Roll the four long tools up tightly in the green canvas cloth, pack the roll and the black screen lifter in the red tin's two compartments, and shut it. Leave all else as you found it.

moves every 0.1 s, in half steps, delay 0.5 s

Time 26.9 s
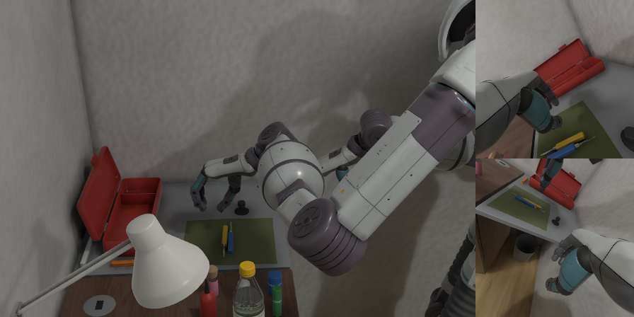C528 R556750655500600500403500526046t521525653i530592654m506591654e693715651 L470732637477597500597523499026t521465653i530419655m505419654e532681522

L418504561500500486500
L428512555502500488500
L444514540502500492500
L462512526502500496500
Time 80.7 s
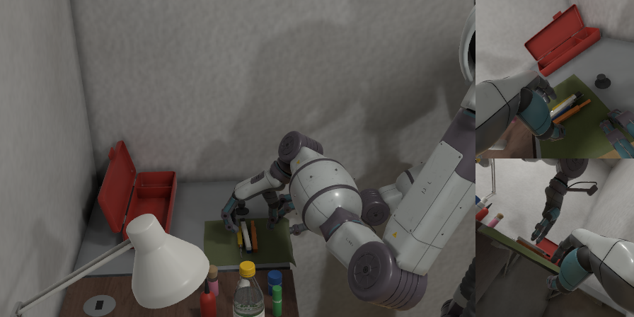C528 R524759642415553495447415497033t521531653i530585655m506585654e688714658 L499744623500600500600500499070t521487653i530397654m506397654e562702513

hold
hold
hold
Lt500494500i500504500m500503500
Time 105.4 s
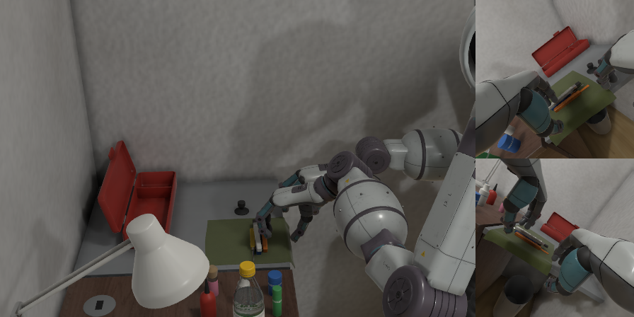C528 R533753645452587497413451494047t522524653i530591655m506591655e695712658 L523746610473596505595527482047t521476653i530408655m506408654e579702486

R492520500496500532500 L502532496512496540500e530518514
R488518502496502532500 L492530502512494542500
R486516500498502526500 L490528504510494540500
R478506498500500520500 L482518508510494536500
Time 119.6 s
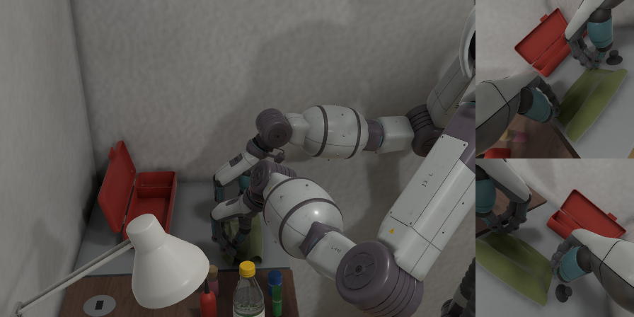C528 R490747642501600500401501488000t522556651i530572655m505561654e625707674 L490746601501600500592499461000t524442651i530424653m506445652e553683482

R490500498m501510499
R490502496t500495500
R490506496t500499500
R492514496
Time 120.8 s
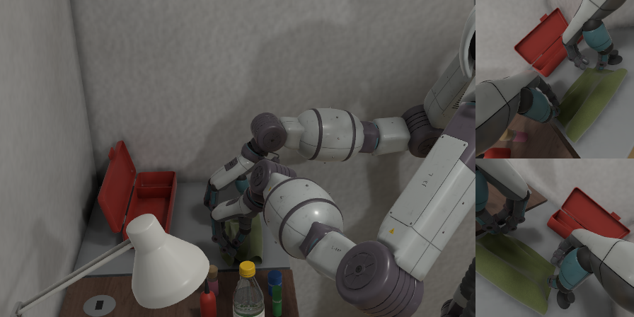C528 R487752641501600500401501488029t521533653i530582655m505583655e622707672 L490746601501600499592499461000t524442651i530424653m506445652e553683482

Ri501502500
hold
hold
R504510500t500503500i500497500m500497500
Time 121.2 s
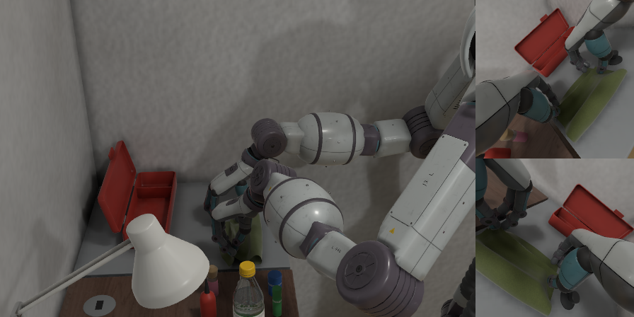C528 R487753641500600500401500488028t521534653i529581655m506583654e623707671 L490746601501600500592499461000t524442651i530424653m506445652e553683482

R504512500t500504500m500495500
R506512502i500496500
R508512502t501504500i500495500m500495500
Rm500495500
R506512502t501503500i500495500m500495500
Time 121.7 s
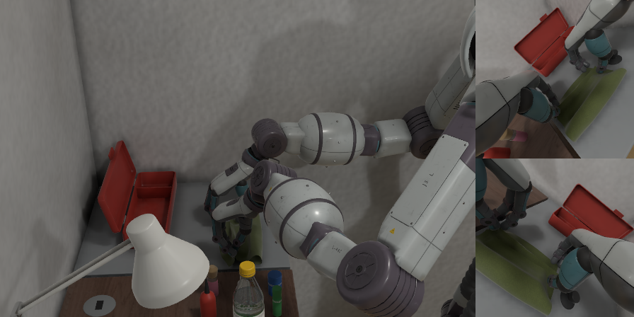C528 R487754641500600500401500488027t521534653i530582654m506582654e623707671 L490747601501600500592499461000t524442651i530424653m506445652e553683482

R508512502t500503500i500494500m500495500
R510512502t500504500i500494499m500495500
R510514502i500493499m500495500
Rt500504500i500493499m500495500
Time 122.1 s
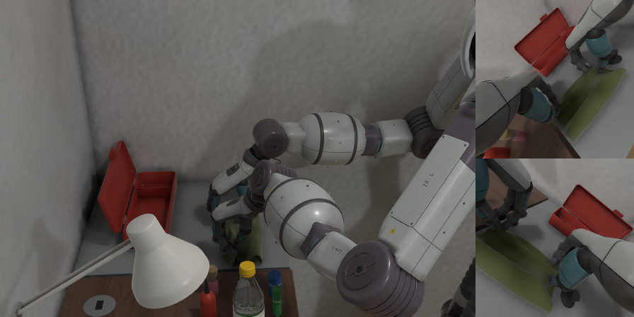C528 R488753641500600500401500488018t521539653i530579655m506575654e623707671 L490747601501600500592499461000t524442651i530424653m506445652e553683482

R506512502m500495500
Rt500503500i500496500m500495500
Rt500503500i500496500m500495500
Rt500503500i500496500
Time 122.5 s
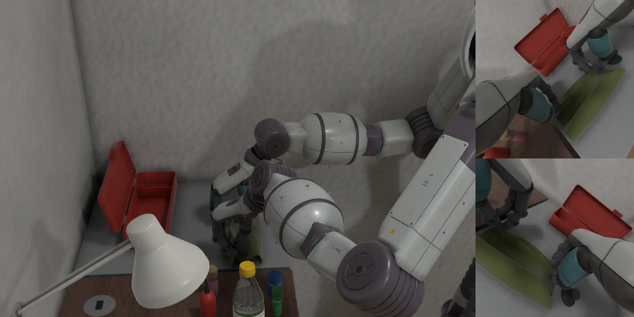C528 R489754642500600499401500488006t521544653i530572654m506568654e625707672 L490747601501600500592499461000t524442651i530424653m506445652e553683482

Rt500504500i500495500
Rt499500500i500495500
Rt500501500i500497500m500499500
R502512500t501512497i499492497m500495498
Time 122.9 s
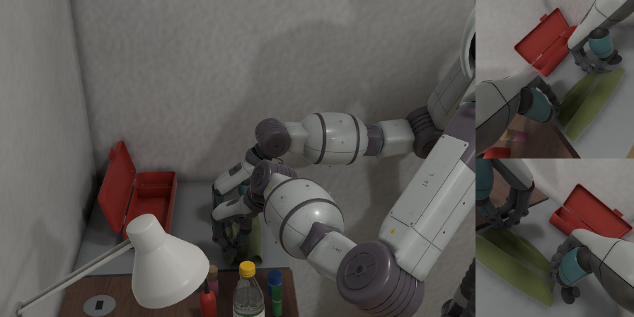C528 R489754642500600500401500488000t522546653i530568654m506562655e625707672 L490746601501600500592499461000t524442651i530424653m506445652e553683482

R504502500t502523492i499486494m500492496
R506492500t503532487i499480490m501490494
R504480502
R502474502
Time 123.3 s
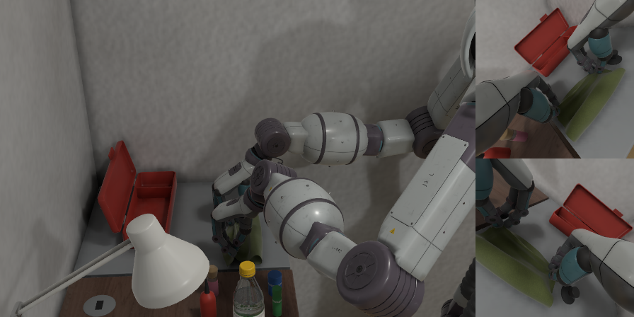C528 R489753642501600500401501488000t522546654i530564655m506561655e625707672 L490746601501600500592499461000t524442651i530424653m506445652e553683482

R502476500i502479491
R504480498
R502488500
hold
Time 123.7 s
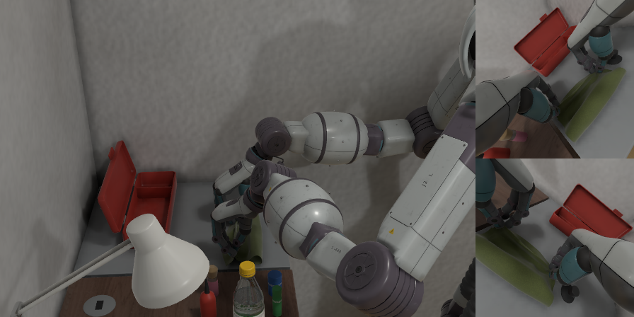C528 R490751642501600500401501488000t521548653i527565655m506560654e625707673 L490746601501600500592499461000t524442651i530424653m506445652e553684482

hold
hold
hold
hold
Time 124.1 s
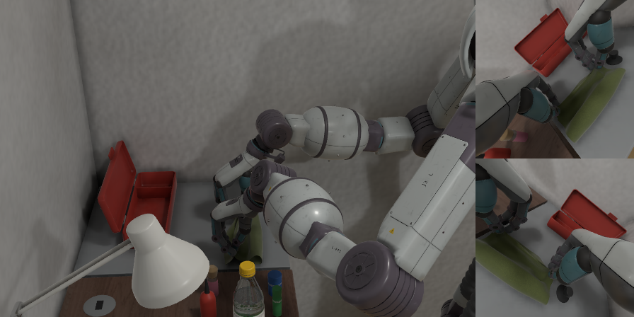C528 R490747642501600500401501488000t524548653i532565655m507559654e625707673 L490746601501600500592499461000t524442651i530424653m506445652e553683482

R500500500
hold
hold
hold
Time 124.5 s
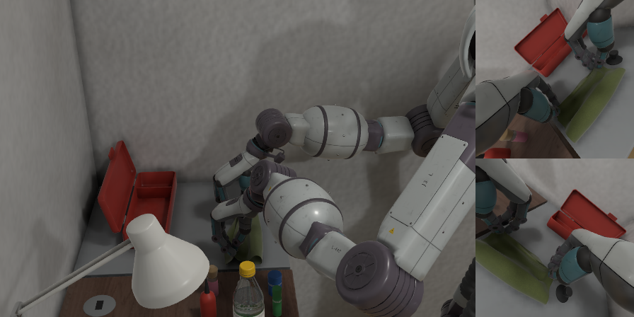C528 R490747642501600500401501488000t524548653i532565655m507559654e625707673 L490746601501600500592499461000t524442651i530424653m506445652e553683482

hold
hold
hold
hold
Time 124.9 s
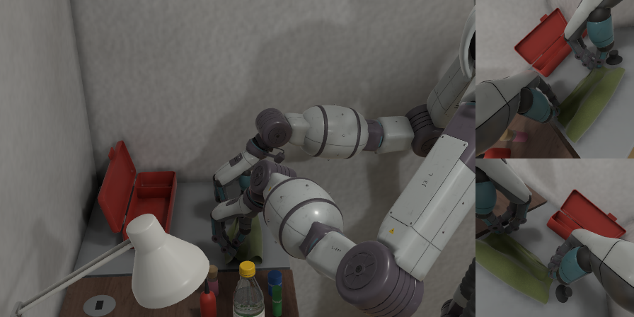C528 R490747642501600500401501488000t524548653i532565655m507559654e625707673 L490746601501600500592499461000t524442651i530424653m506445652e553683482

hold
hold
hold
hold
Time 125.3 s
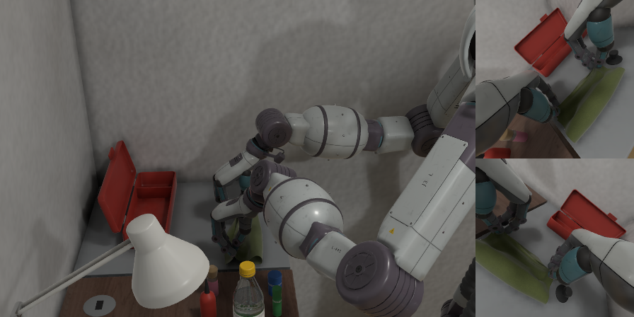C528 R490747642501600500401501488000t524548653i532565655m507559654e625707673 L490746601501600500592499461000t524442651i530424653m506445652e553683482

hold
hold
hold
hold
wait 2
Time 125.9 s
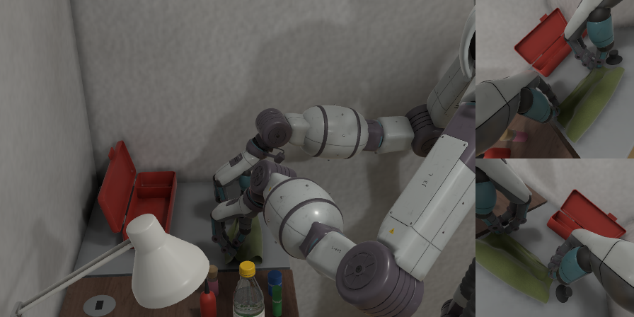C528 R490747642501600500401501488000t524548653i532565655m507559654e625707673 L490746601501600500592499461000t524442651i530424653m506445652e553683482

hold
hold
hold
hold
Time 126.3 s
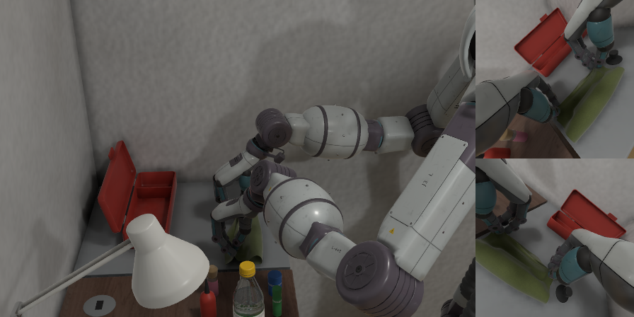C528 R490747642501600500401501488000t524548653i532565655m507559654e625707673 L490746601501600500592499461000t524442651i530424653m506445652e553683482

hold
hold
hold
hold
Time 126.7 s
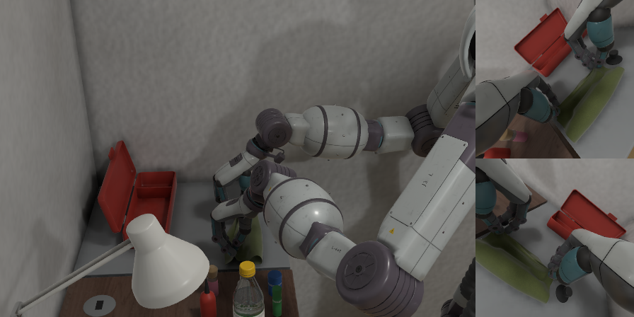C528 R490747642501600500401501488000t524548653i532565655m507559654e625707673 L490746601501600500592499461000t524442651i530424653m506445652e553683482

hold
R514494500500500504500 L512492512
R528488500500500508500 L524486522502500504500e500504508
R538488500498500514500 L536482518504500512500
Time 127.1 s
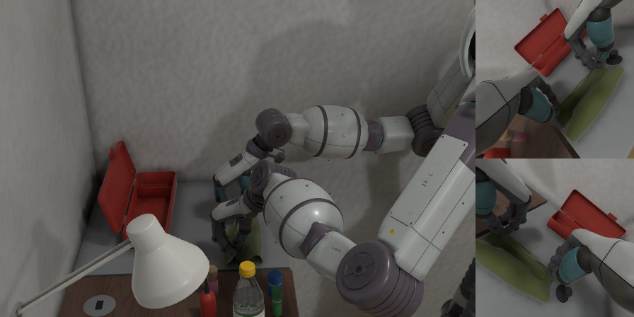C528 R490747642501600500401501488000t524548653i532565655m507559654e625707673 L490747601501600500592499461000t524442651i530424653m506445652e553683482

R540488500498500518500 L544482508506500518500
R542496500498502522500 L550492500508498522500
R542502500498502524500 L548502498510496524500
R542512498498502524500 L548512498510494524500
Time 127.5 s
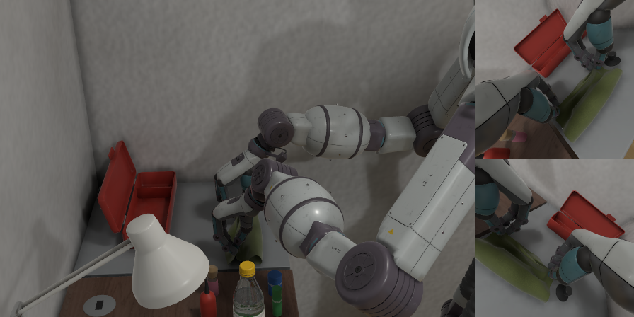C528 R493745642498600500401498488000t524548653i532565655m507559654e629708674 L492745604500600500592500461000t524442651i530424653m506445652e553684482

R538518500498502524500 L546518500510492524500
R534520500496502524500 L540524500508490526500e558536498
R528516502498504524500 L534526500508488524500e554534504
R518510500500502516500 L520518502504492516500
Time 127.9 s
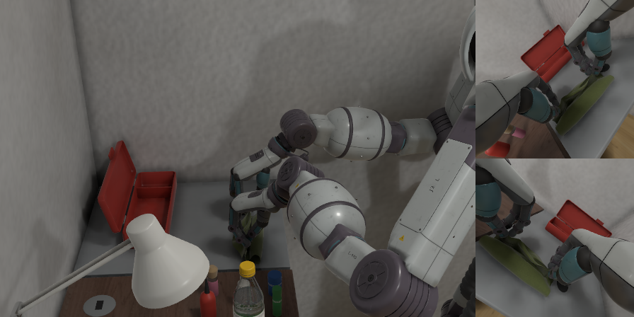C528 R501744642483598498402482489000t524548653i532565655m507559654e645711675 L501743605485599506592517463000t524442651i530424653m506445652e562688478

R506504498500500508500
R498504500 L498502500500500502500
hold
hold
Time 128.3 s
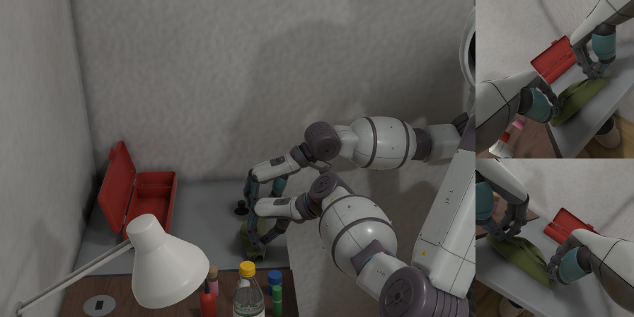C528 R508747642464593497407464492000t524548653i532565655m507559654e661713672 L510747605466593511589536473000t524442651i530424653m506445652e574695477

R502500500
L500498500
R502498502
L498498500
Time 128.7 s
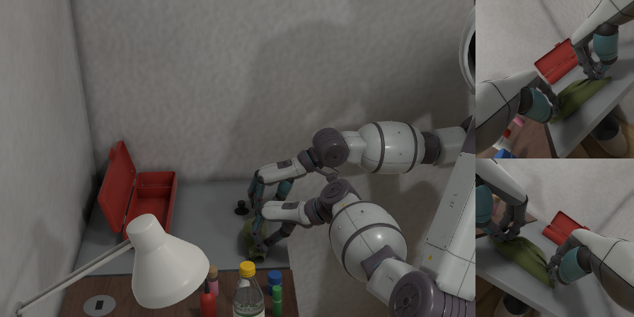C528 R508747642462593497408462491000t524548653i532565655m507559654e663714671 L510747605464593511589538473000t524442651i530424653m506445652e576696478

hold
hold
hold
R506502502 L506500498
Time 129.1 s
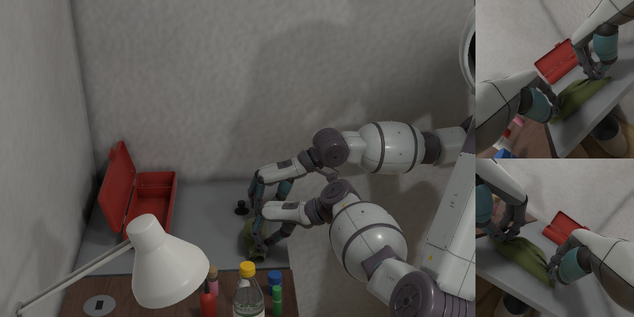C528 R509747642462593497408462491000t524548653i532565655m507559654e664714671 L510747605464593511589538473000t524442651i530424653m506445652e576696478

R510504504 L512502496
R514504506 L514504494
R512504506 L512506494
R512508504 L510508496
R510510502 L510510498
R506506500
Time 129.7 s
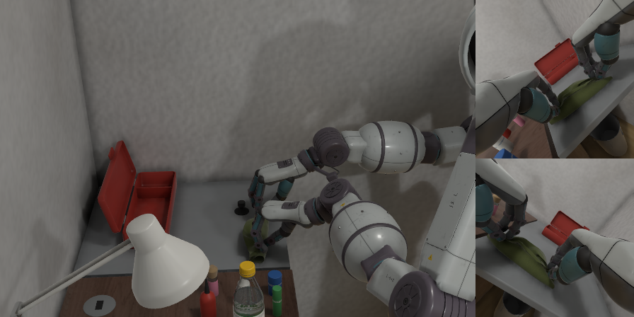C528 R509747642463593497408462491000t524548654i532565655m507559654e665713672 L510747604464593511589538473000t524442651i530424653m506445652e576696477

R502502500 L502504498
hold
L500502500
hold
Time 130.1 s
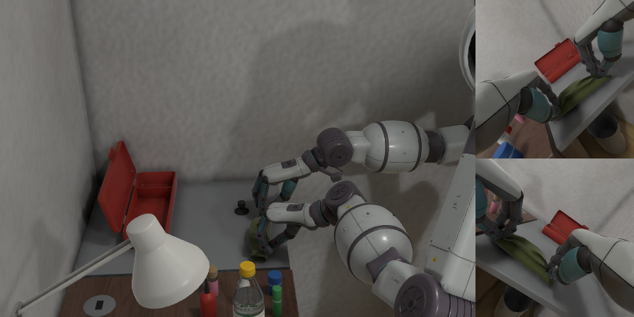C528 R512749643462593497408462491000t524548654i532565655m507559654e668713673 L513748603464593511589538473000t524442651i530424653m506445652e578696476

hold
hold
R498500500
hold
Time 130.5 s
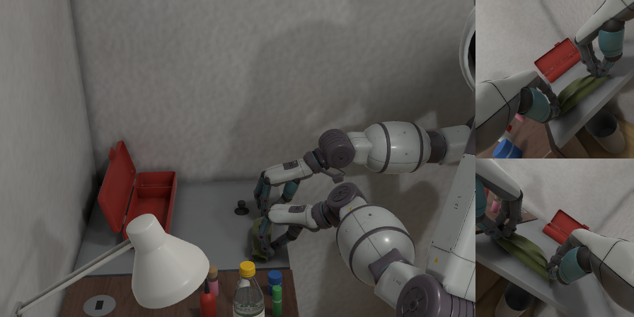C528 R513749643462593497408462492000t524548654i532565655m507559654e668713673 L514749603464593511589538473000t524442651i530424653m506445652e579697476

hold
hold
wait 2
Rt501526489i497483492m500494496 L500500500t500485492i499509497m500500498
R500498500t499510495i498498497m499507499 Lt498505499i500498500m500487501
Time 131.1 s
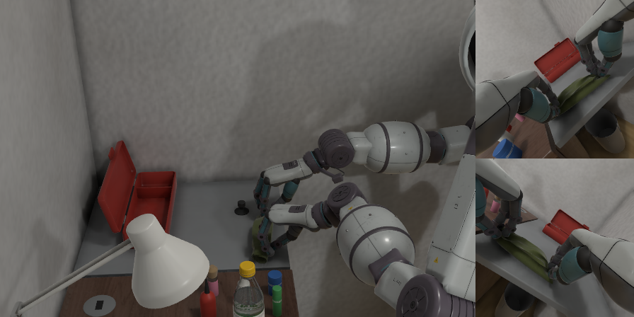C528 R512749643462593497408462491000t524548654i532565655m507559654e668713673 L514749603464593511589538473000t524442651i530424653m506445652e579697476

R502498500t498491499i498511499m499515500 L502500500t497530503i500485502m500466503
R502498502t498483500i499516501m499519501 Lt497539504i500482502m500462504
R502498500t499480501i499518500m500517501 L502498500t498533502i500482501m500474501
R502494500t500490501i500510500m500511501 L502496500t499514500i500491500
R506480500i500503500 L504486500i500498500
R508466500t500501500 L506472500i500502500
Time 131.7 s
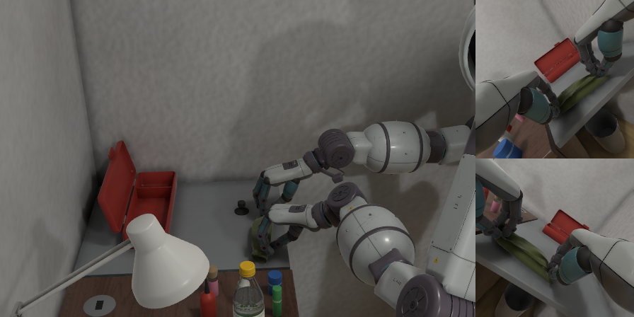C528 R513749643462593497408462492000t522548652i530569654m506566653e668713673 L514749603464593511589538473005t523449651i530419654m506429653e579697476

R516460504500502498500 L504460504e488492498
R526462508500504496500 L500458508500498496500m500501500e480494508
R548476520498508490500 L484468524496488478500
R570494533498512486500 L468482540492480460500
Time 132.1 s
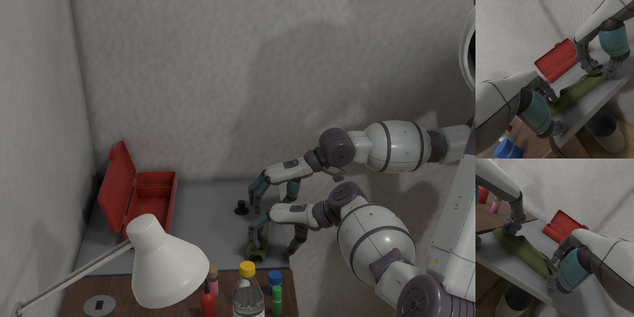C528 R513746643462593497408462492033t522531653i530585655m506584654e669713673 L515747603464593511589538473057t521480653i530403655m506404654e579697476

R586506541498516482500 L458488552490478450500
R594516541498518480500 L456492552490476450500e441516616
R592532531498518480500 L462494544492480458500e449508604
R590548517500518478500 L472494534494484468500e463502582
